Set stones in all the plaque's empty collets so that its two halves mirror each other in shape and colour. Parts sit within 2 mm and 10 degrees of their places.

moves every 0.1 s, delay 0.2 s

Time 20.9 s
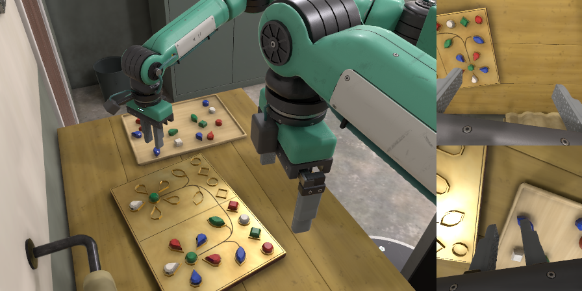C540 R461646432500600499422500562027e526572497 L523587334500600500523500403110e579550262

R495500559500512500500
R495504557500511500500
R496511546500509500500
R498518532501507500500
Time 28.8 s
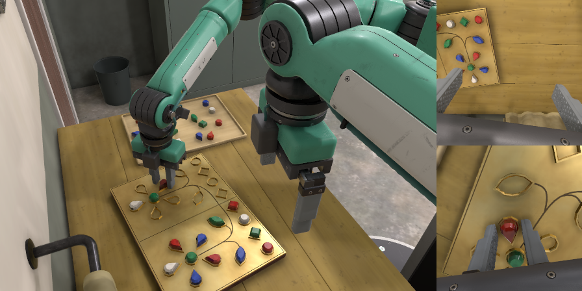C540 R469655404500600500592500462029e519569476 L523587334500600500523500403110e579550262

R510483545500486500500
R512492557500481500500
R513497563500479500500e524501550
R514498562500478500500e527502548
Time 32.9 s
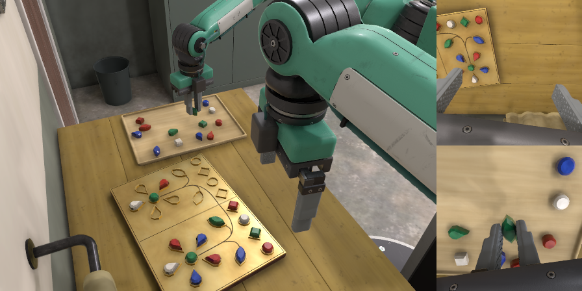C540 R484650469500600500578500563018e552571529 L523587334500600500523500403110e579550262

R506496446500455500500
R506499444500454500500
R506500445499454500500
R505499446499455500500
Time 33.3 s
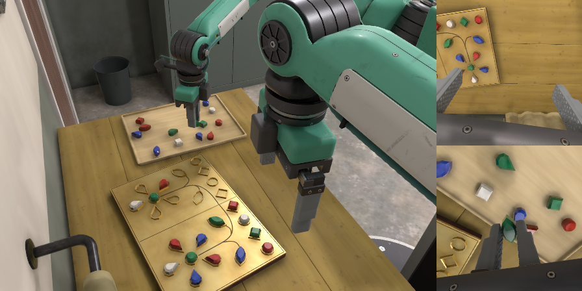C540 R486646447500600500522500597018e542567519 L523587334500600500523500403110e579550262

R506499445500454500500e474496460
R506499445500454500500
R505498445499454500500
R505500448499454500500
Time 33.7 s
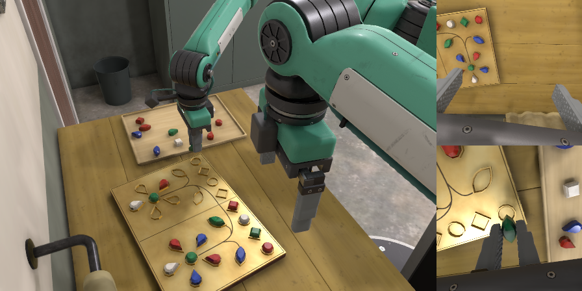C540 R488646422500600500454500589018e531566504 L523587334500600500523500403110e579550262

R505503452499456500500
R505508460499461501500e486506464
R504512471500470501500
R502511484500481500500
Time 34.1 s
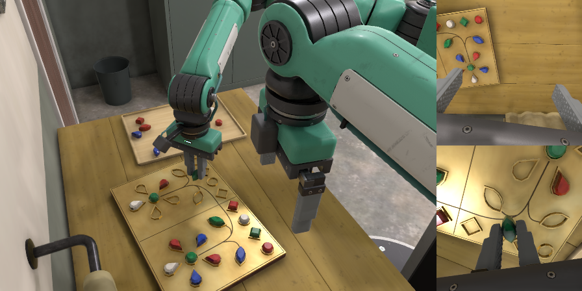C540 R490647400501600500408501539018e522568486 L523587334500600500523500403110e579550262

R502510494499491500500
R501505499499497500500
R501501501
hold
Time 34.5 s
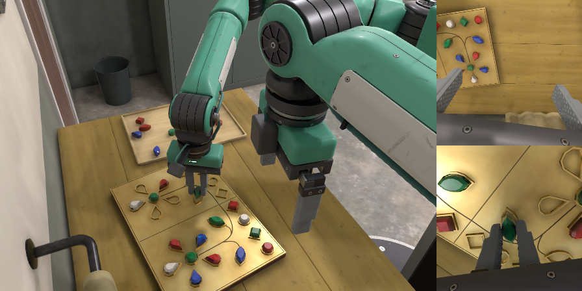C540 R490652394500600500401500515018e519570478 L523587334500600500523500403110e579550262

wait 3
R501499501
R501500502
hold
hold
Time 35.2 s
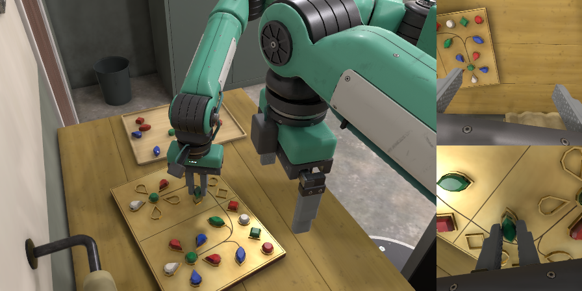C540 R490653394501600500401501515018e519571478 L523587334500600500523500403110e579550262

hold
R501501500
R501503500
R501504500
R501505500500500501500
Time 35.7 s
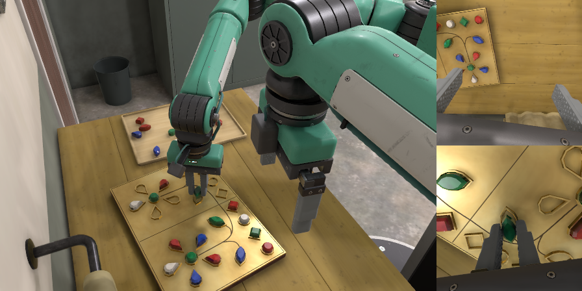C540 R490653394501600500401501515018e519571478 L523587334500600500523500403110e579550262

R501505500
R501503500
R500502500
R501501500500500500510
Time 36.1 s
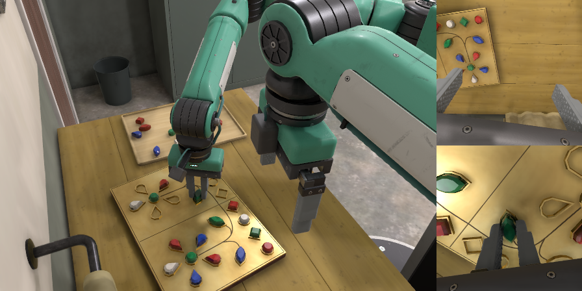C540 R490656394500600500401500515018e519572478 L523587334500600500523500403110e579550262

R501500501
hold
hold
hold
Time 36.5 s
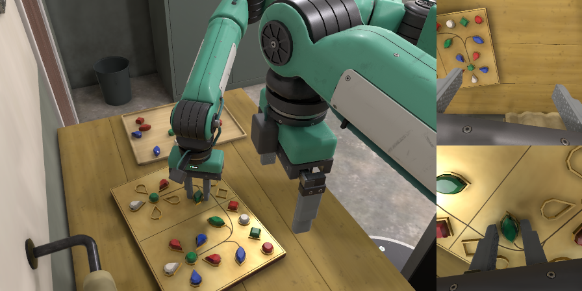C540 R490657394500600500401500515028e519573478 L523587334500600500523500403110e579550262

hold
R501492500
R499485503
R493479511500498500500
R486476521500497500500
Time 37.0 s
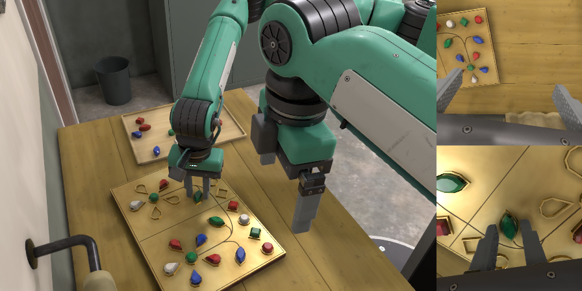C540 R490655394500600500401500515028e519572478 L523587334500600500523500403110e579550262

R477482534500496500500
R471491544500494500500
R467496549500494500500e509502524
R467499550500494500500e508503520
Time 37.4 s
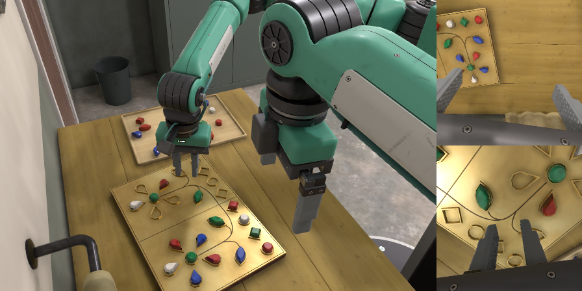C540 R482647406500600500400500510028e521569485 L523587334500600500523500403110e579550262

R468501548500493500500
R470505546501493500500
R476512537501494501500
R483519526500495501500
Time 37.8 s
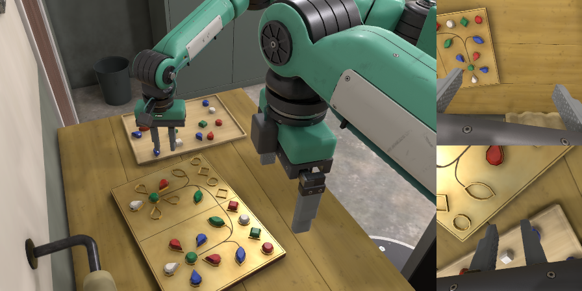C540 R467647427501600499400501500028e526571496 L523587334500600500523500403110e579550262

R491518513
R498513504
R501506500501499500500
hold
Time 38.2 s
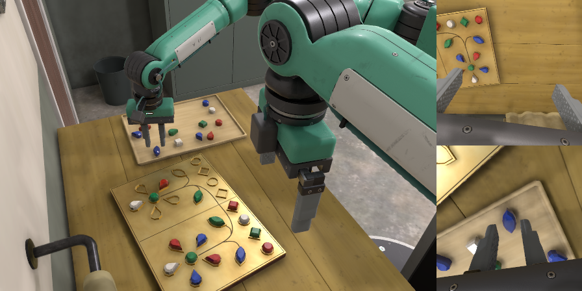C540 R460654437500600499400500494028e527576499 L523587334500600500523500403110e579550262

R501499499
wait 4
R501498499
hold
hold
hold
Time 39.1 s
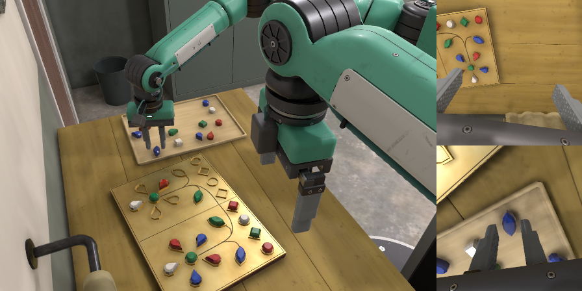C540 R460656437501600500400501493028e526577498 L523587334500600500523500403110e579550262

R501502500
R501505500
R501507500
R501506500500500501497
R502504500
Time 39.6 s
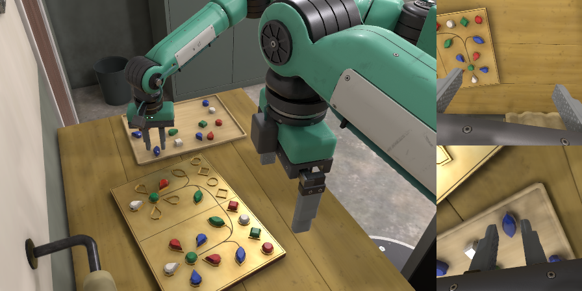C540 R460657437501600500400501493028e526577498 L523587334500600500523500403110e579550262

R502502500500500500497
hold
R501499499500500500497
hold
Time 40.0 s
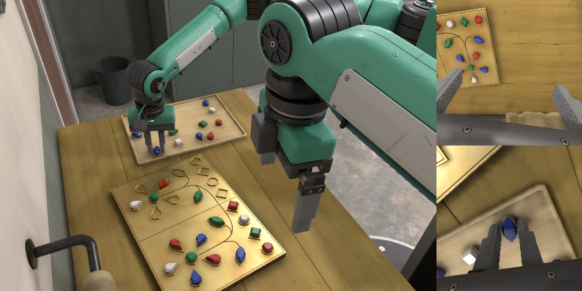C540 R460659437500600500400500493022e526578498 L523587334500600500523500403110e579550262

R501499500500500500497
R501498500
R501494500
R502488499500499500500
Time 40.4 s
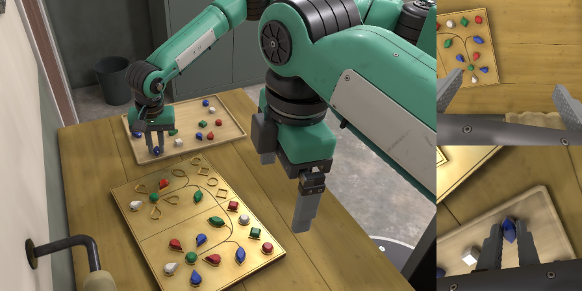C540 R460659437500600500400500493017e526578498 L523587334500600500523500403110e579550262

R504480496500493500500e500489498
R508474491500484500500
R516473479500472500500
R524480469500462500500
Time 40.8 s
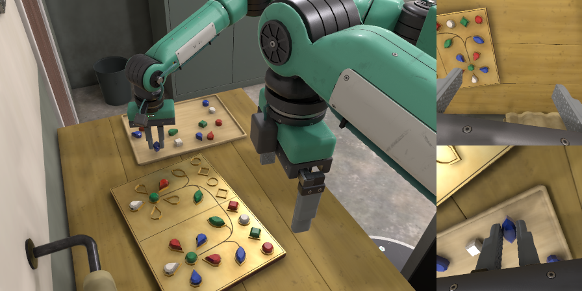C540 R461653436500600500401500485017e526576498 L523587334500600500523500403110e579550262

R528489463500456500500
R528499464500456500500
R522507471500462500500e493504486
R517512479500469500500e494505488
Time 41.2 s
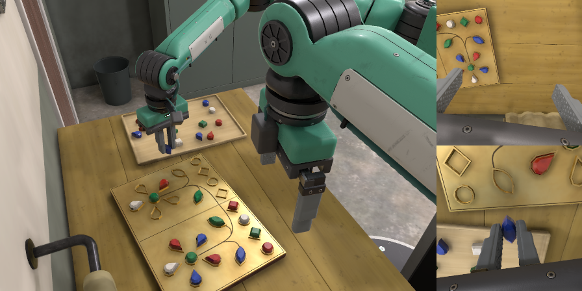C540 R472646422500600500426500433017e526572496 L523587334500600500523500403110e579550262

R510512488500480500500e496506492
R505510495499490500500e497507495
R502504499e498505497
Re499501498
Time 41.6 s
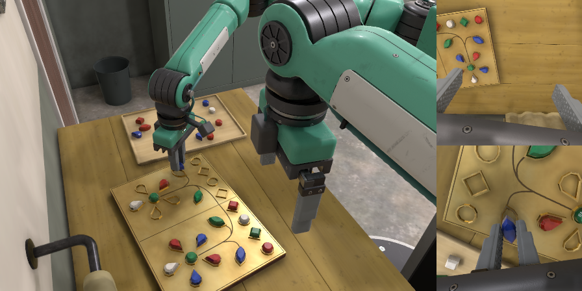C540 R477652414500600500459500409017e523574492 L523587334500600500523500403110e579550262

R501499500500500500500
hold
hold
R501501501
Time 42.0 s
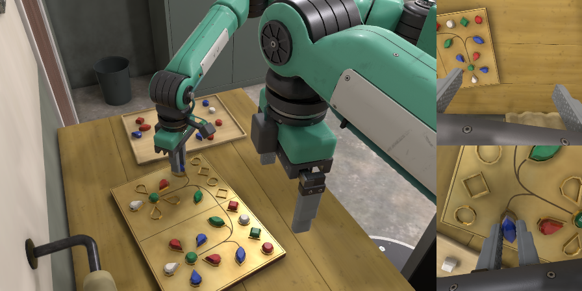C540 R478652414500600500460499408017e523574492 L523587334500600500523500403110e579550262

R501504501
R501505500
R501505499
R501504500
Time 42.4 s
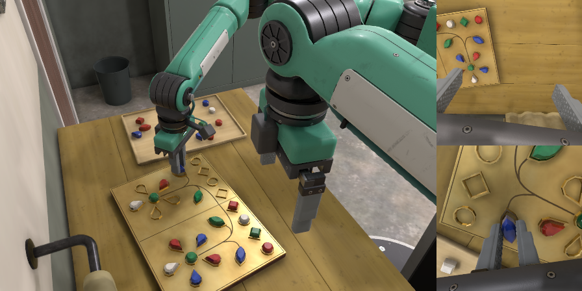C540 R478654414500600500460500408017e523575492 L523587334500600500523500403110e579550262

R501504500
R501502500
R501501500500500500510
hold
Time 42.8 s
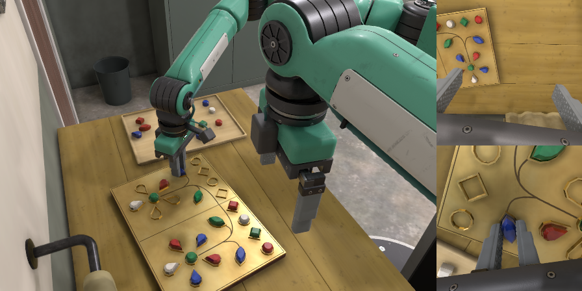C540 R478656414500600500460500408017e523576491 L523587334500600500523500403110e579550262

hold
hold
hold
hold
hold
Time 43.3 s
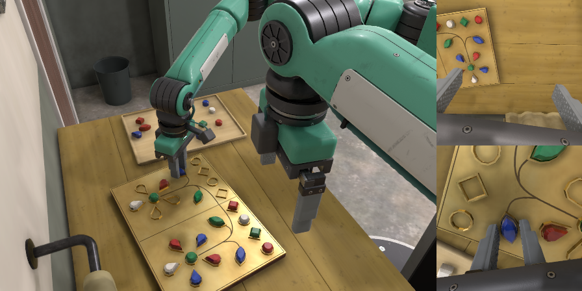C540 R477656414500600500460500408027e523576491 L523587334500600500523500403110e579550262

hold
R501492501
R499485503
R494479512
R488476522
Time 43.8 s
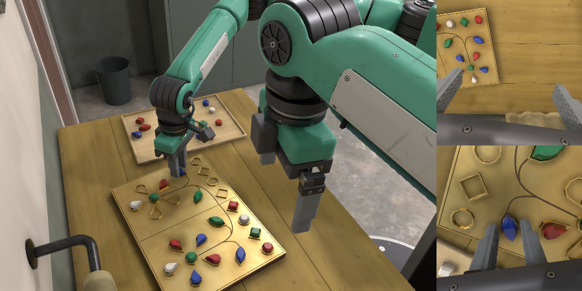C540 R477654414500600500460500408027e523576492 L523587334500600500523500403110e579550262

R479482535500499500500
R472490547
R471497552501499500500e508501515
R470499551
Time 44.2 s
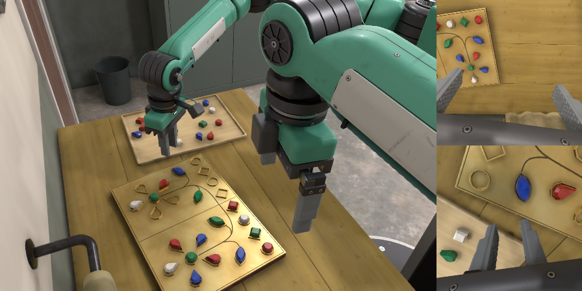C540 R470646426500600499461499408027e526573497 L523587334500600500523500403110e579550262

R470498551500499501500
R471499551500498500500
R471501550
R473504547501499501500
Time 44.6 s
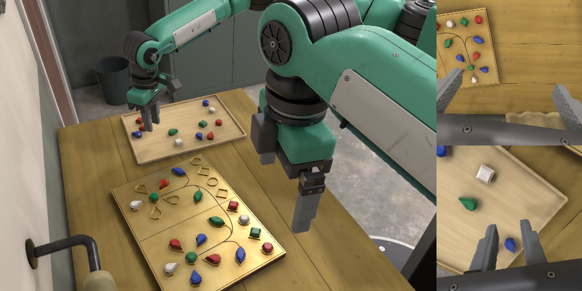C540 R456646450500600499462499407027e530574504 L523587334500600500523500403110e579550262

R479512537501499501500
R485518526
R492518513500499501500
R498513504
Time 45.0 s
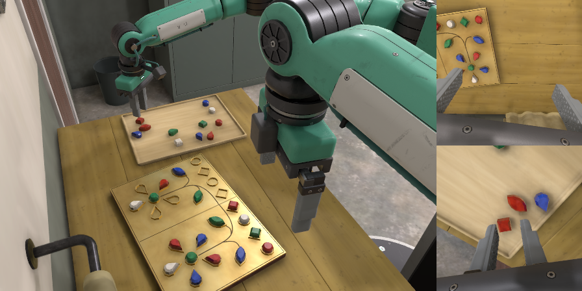C540 R445650468500600500464500407027e530578505 L523587334500600500523500403110e579550262

R501506500
hold
hold
hold
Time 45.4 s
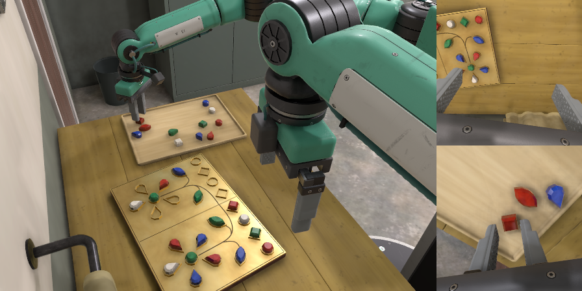C540 R444656471500600499465499407027e529582504 L523587334500600500523500403110e579550262

R501502499e496500494
R501505499
R501506500
R501506500500500500497
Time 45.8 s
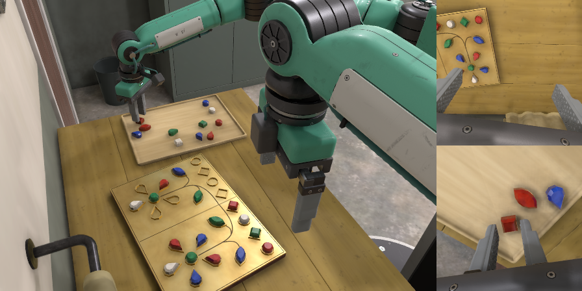C540 R444657471500600500465499406027e529581504 L523587334500600500523500403110e579550262

R501504499500500500496
hold
R502500500500501500497
hold
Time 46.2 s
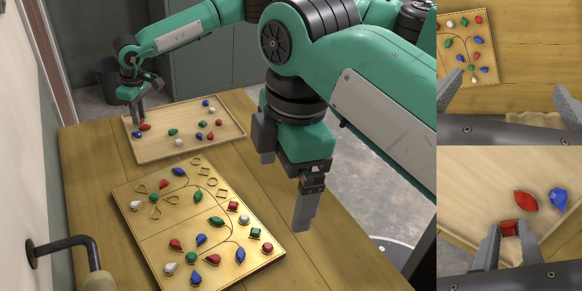C540 R443659470500600499465499406023e529583503 L523587334500600500523500403110e579550262

R501499500501500500497
hold
hold
hold
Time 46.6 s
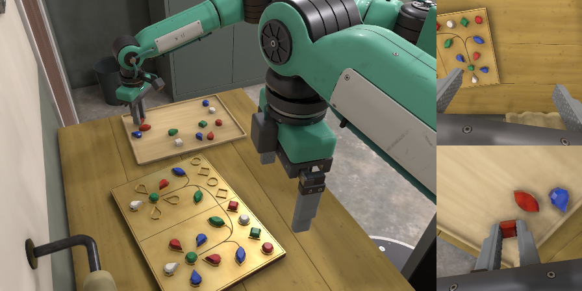C540 R443659470500600500464500407018e528583503 L523587334500600500523500403110e579550262

R502492499
R503484498
R508474491
R515469482500499500500
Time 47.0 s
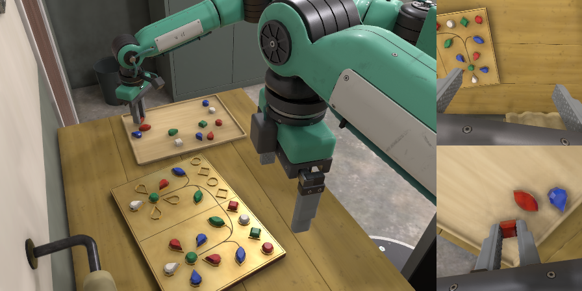C540 R444658470500600500464500407018e529582503 L523587334500600500523500403110e579550262

R525474470500498500500
R534485460500498500500
R539493454499498500500e502490502
R540498452499498500500
